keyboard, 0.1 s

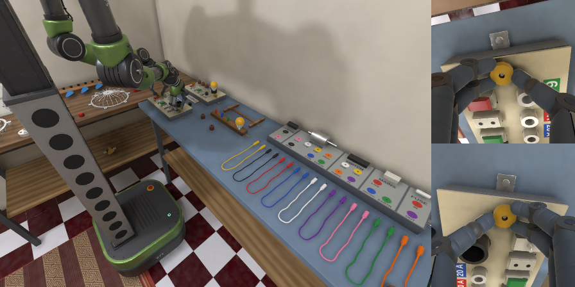R -203 563 957, -3 100 -4, -60 -5 -80, 15, tips 0 -17 144, 12 16 145, -12 14 145. L -352 564 1136, -4 100 -2, 91 5 40, 14, tips 0 17 144, 12 -16 146, -12 -14 145. Base. Camera 1413, 0 65 76, 100 0 0

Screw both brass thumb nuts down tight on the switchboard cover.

R> e9 x15 L> s1 e9 x14
